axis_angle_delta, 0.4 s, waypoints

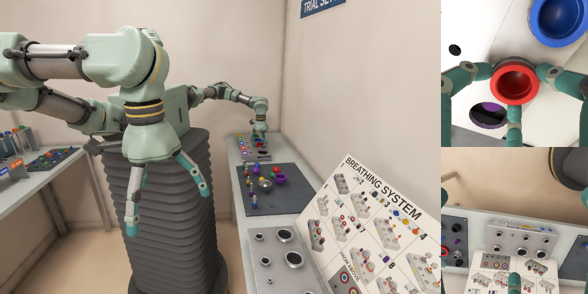R 330 -462 337, 0 0 -100, 0 100 0, 142, tips 0 -82 147, 71 41 147, -71 41 147. L 363 520 51, 0 0 -100, 19 98 0, 52, tips 0 34 146, 30 -17 146, -29 -17 146. Base. Camera 558 -761 583, -31 87 -39, 95 31 -5

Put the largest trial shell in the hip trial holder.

right position: 0.0 0.0 0.0; rotation: 0.31 0.95 0.01 0.1
left position: 0.1 -0.6 2.1; rotation: -0.02 0.06 -1.00 1.0; gripper: 7.0; thumb: 0.0 0.9 0.0; index: 0.7 -0.4 0.0; middle: -0.9 -0.5 0.0
base: 0.0 0.0 0.0
